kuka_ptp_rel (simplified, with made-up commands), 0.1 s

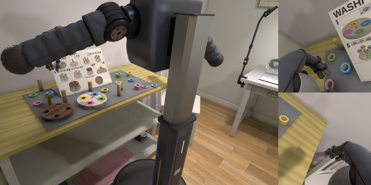R joints -22 44 50 126 62 -90 -2, 354 -480 261, 0 0 -100, 100 0 0, 96, tips 15 -12 123, 21 106 124, 4 106 125, -13 107 122, -28 104 102. L joints 35 64 -41 121 36 -87 71, 499 344 222, 0 0 -100, -89 -45 0, 26, tips 15 -27 124, 23 -66 125, 6 -69 125, -10 -41 65, -21 -39 59. Torso joints 815. Base. Camera -491 569 550, 67 -59 -45, -64 -77 4

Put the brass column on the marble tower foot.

L: PTP_REL {A1 -1.95, A2 0.68, A3 -0.12, A4 -0.94, A5 -1.38, A6 1.22, A7 2.02}
L: GRIP(31.1)
L: SET_thumb({thumb_x 1.0, thumb_y 0.0, thumb_z 0.5})
